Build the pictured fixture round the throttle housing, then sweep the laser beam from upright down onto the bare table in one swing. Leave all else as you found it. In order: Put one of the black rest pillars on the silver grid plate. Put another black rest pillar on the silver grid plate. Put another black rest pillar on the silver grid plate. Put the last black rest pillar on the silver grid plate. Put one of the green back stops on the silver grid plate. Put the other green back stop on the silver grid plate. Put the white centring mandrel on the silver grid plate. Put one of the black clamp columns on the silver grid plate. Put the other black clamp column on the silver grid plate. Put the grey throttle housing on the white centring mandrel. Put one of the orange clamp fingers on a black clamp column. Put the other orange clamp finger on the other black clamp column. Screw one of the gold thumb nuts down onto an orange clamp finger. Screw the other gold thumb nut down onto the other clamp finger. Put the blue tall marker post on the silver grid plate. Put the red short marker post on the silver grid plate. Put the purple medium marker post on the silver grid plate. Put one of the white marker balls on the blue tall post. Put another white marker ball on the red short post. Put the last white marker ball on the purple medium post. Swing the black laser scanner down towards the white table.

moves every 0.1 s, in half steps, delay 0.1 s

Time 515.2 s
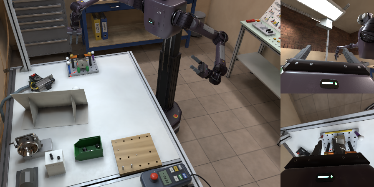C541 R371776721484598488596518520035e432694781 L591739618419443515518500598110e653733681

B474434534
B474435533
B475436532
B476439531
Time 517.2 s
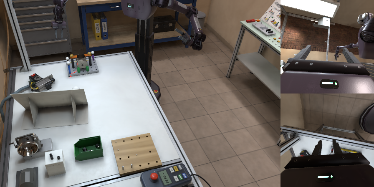C541 R336775738489598483584518550035e371694816 L578739711419443488485500599110e613733796

B519463538
B523456545
B526450552
B529447557
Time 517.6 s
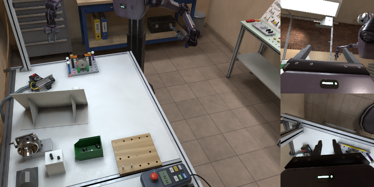C541 R326776715492598482577518561035e351694796 L568739721421443477472500596110e593733809

B531444561
B532442562
B532442562
B532443561
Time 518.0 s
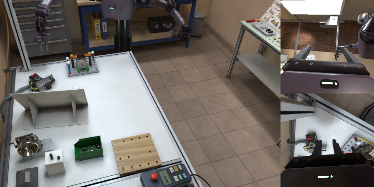C541 R320776684495598481566518573035e334694773 L558739730426443464457500590110e572733820

B530446558
B527450554
B524456548
B520462541
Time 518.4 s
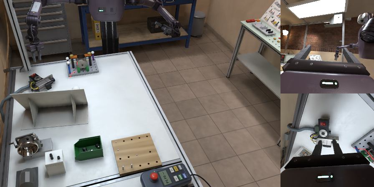C541 R318776648499598480551518584035e314694734 L544739738434443451440500580110e537733830

B516469532
B511478523
B507487514
hold
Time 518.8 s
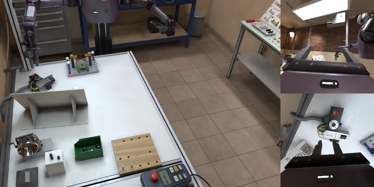C541 R320776633500598480544517588035e309694719 L538739741438443446434500575110e524733832

hold
hold
hold
hold
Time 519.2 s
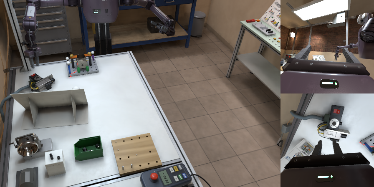C541 R321775634500598480544518588035e309694719 L539739742438443446434500575110e524733832

hold
hold
hold
hold
